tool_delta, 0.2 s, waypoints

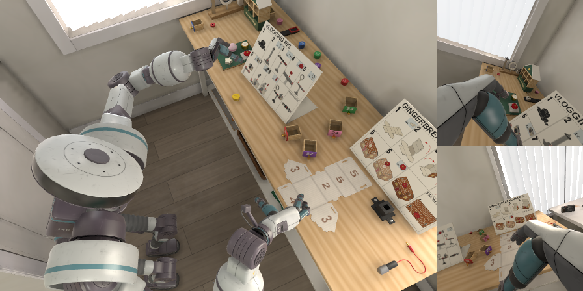R 126 929 344, 1 66 75, 100 -1 -1, 119, tips 21 -14 152, 30 130 154, 6 130 155. L -12 937 1100, 74 60 30, 42 -7 -91, 83, tips 21 14 152, 22 -125 154, 8 -54 93. Base. Camera 1915, -7 85 52, 100 9 0

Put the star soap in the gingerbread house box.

R500500500500500500500 L457428517509499497501t500500500i500496498m500500500 B500500500
